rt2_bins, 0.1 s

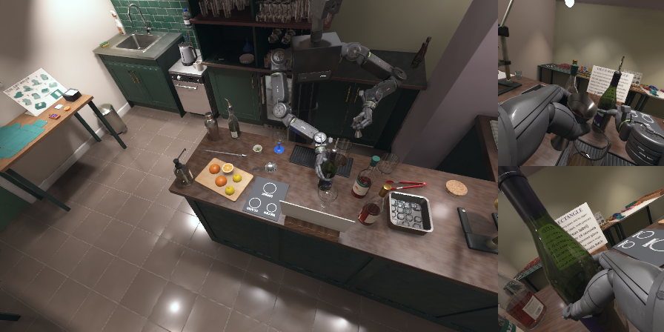R 720 0 131, 78 53 -33, 57 -82 2, 73, tips 12 0 105, 17 87 104, 3 84 106, -11 84 103, -24 82 89. L 516 152 252, 28 -76 -59, -96 -26 -13, 5, tips 13 -28 104, 20 -48 105, 5 -44 104, -9 -36 47, -18 -36 43. Base. Camera 1430 -316 1141, -61 -8 -79, 0 99 -10

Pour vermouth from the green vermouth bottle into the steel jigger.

0 128 128 128 128 128 128 0 128 124 128 128 133 125 128 132 126 128 133 125 128 130 126 138 121 120 137 121 131 255 128 128 128 128 128 128 128 128 128 128 128 128 128 128 128 128 128 128
